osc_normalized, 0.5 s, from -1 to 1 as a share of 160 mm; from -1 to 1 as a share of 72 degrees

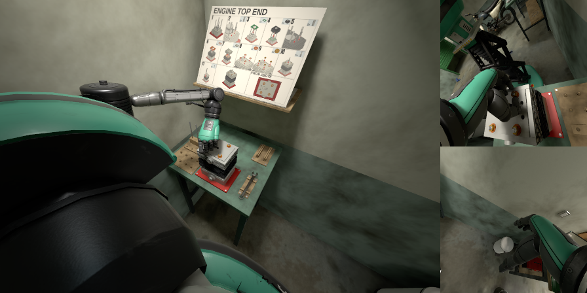R 378 -440 493, 0 0 -100, 100 0 0, 96, tips 15 -12 123, 21 106 124, 4 106 125, -13 107 122, -28 104 102. L 338 394 188, 0 -1 -100, 87 49 0, 10, tips 18 -29 106, 18 -65 108, 6 -44 71, -10 -40 63, -22 -40 57. Base. Head 43 45. Camera 64 55 641, 51 48 -71, 68 -73 -1

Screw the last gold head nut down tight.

[0.000, 0.000, 0.000, 0.000, 0.000, 0.000, -1.00, 0.000, 0.000, 0.000, 0.000, 0.000, 0.000, 0.000, 0.000, 0.000, 0.000, 0.000, 0.000, 0.000, 0.000, 0.000, 0.005, 0.000, -0.004, -0.003, -0.002, 0.565, 0.79, 0.000, 0.000, 0.000, 0.000, 0.000, 0.000, 0.000, 0.000, 0.007, 0.000, 0.001, 0.006, 0.003, 0.000, 0.015, 0.000, 0.000, 0.000, 0.000, 0.000]
